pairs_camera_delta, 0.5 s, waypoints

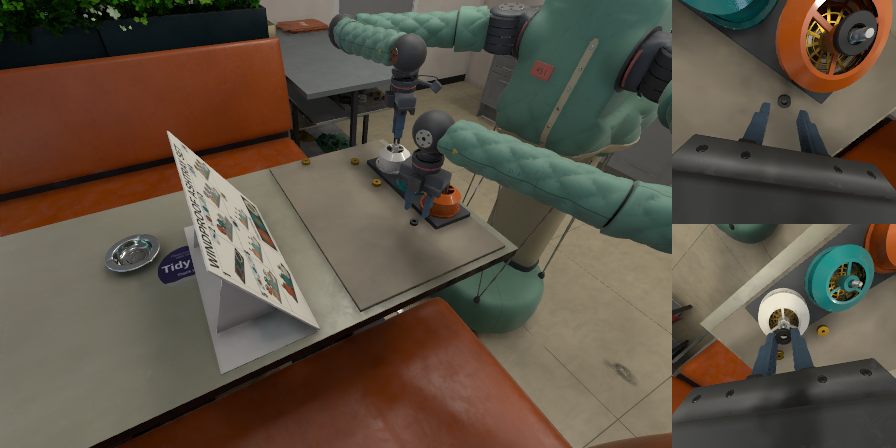R 178 -268 973, -1 74 68, 9 68 -73, 20. L 202 -39 842, -1 74 68, 75 45 -48, 38. Base. Camera 1351, 1 -74 -68

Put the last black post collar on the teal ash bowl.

R: position x=-1 y=+22 z=+20 rotation rx=+0.1 ry=-0.2 rz=+0.0 grip=-20 | L: position x=+1 y=+28 z=+26 rotation rx=+0.3 ry=+0.2 rz=-0.2 | base forward=+0 left=+0 turn_left=+0.0
